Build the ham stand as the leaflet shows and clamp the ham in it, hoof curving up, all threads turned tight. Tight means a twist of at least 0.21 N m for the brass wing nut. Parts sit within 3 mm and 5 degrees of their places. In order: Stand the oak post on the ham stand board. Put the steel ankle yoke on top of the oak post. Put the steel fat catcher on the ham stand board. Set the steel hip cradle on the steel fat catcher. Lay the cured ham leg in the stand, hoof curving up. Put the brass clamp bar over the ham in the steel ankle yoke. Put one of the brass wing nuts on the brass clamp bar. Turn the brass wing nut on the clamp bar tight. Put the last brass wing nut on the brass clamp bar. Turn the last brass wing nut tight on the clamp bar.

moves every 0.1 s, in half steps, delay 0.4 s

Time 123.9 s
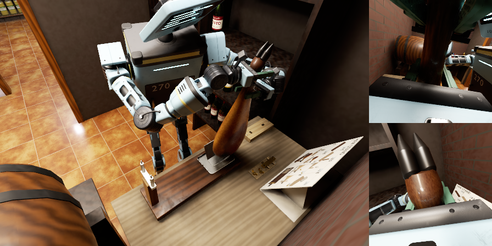C545 R582601420596504529529499404042e466642395 L559620411416485448447502585046e614656511

Le459562461
Le454560456
L504498496e450558451
Le445554447
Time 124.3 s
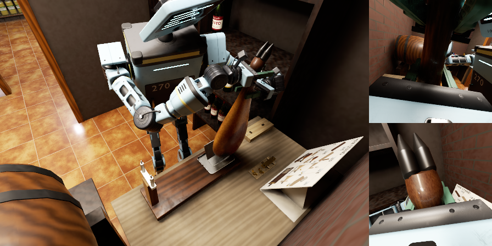C545 R582601421596504529529499404042e466642395 L558620411416485448448502585046e608668505

L506498494499498499500e441550443
Le438544440
L507498496e441536440
L507498496497498500500e445532444
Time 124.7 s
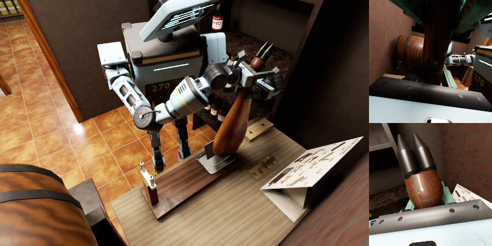C545 R582601421596504529529499404042e466641396 L558620411416485449448501585046e598680496

Le475514474
hold
hold
R499502501497500500528
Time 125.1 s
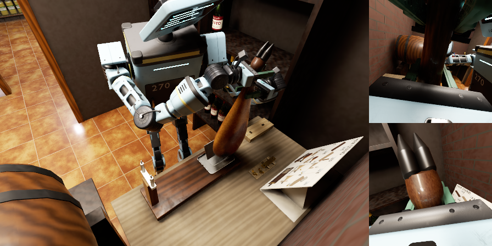C545 R582601421595504530530499404042e466641396 L558620411415485449448501585046e586688485

hold
R499500499
hold
R492498497
